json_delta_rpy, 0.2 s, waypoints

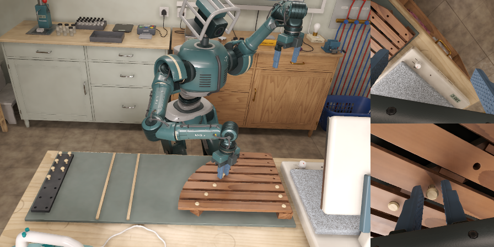R 497 -243 72, 0 0 -100, -6 100 0, 25. L 414 117 451, 1 0 -100, 0 100 0, 110. Base. Camera 1175 -984 952, -66 52 -55, 59 81 5

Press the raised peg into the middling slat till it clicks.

{"right": {"position": {"x": 0.0, "y": 0.0, "z": 7.0}, "rotation": {"roll": 0.0, "pitch": 0.1, "yaw": 0.0}}, "left": {"position": {"x": 0.1, "y": -0.1, "z": 0.0}}, "base": {"forward": 0.2, "left": 0.1, "turn_left": 0.0}}
